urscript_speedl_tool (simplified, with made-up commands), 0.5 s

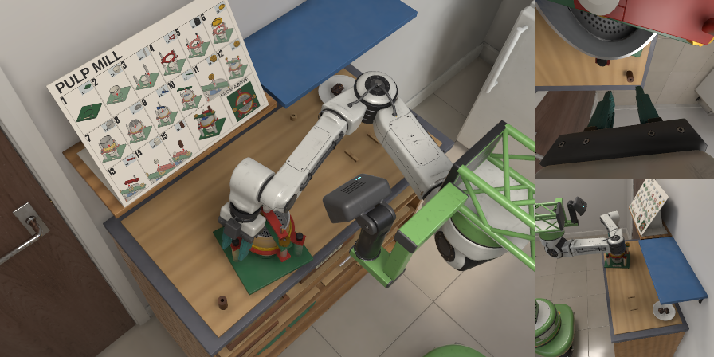R -73 1163 530, -19 94 -27, 81 0 -58, 39. Base. Camera 1359, 0 85 53, 100 0 0

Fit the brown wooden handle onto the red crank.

speedl(in_tool([-0.064, 0.023, 0.225, -0.08, 0.53, -0.46]), a=5)
rq_move(150)
set_base([0.000, 0.000, 0.000])
